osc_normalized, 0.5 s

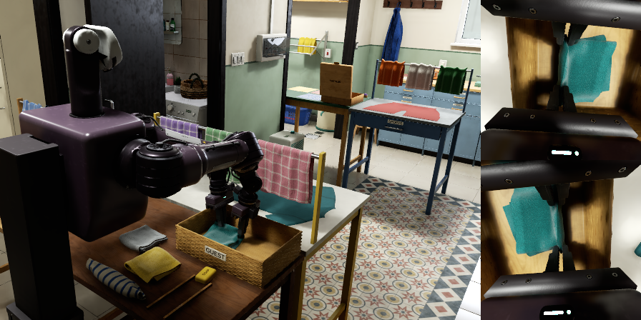R 609 -61 54, 0 14 -99, 100 0 0, 7. L 609 35 53, 0 -14 -99, -100 0 0, 7. Base. Camera -510 -892 839, 75 57 -34, 61 -79 3

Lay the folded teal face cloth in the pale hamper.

[0.048, 0.002, -0.093, 0.000, 0.000, 0.000, 0.90, 0.052, -0.001, -0.087, 0.000, 0.000, 0.000, 0.91, 0.000, 0.000, 0.000]
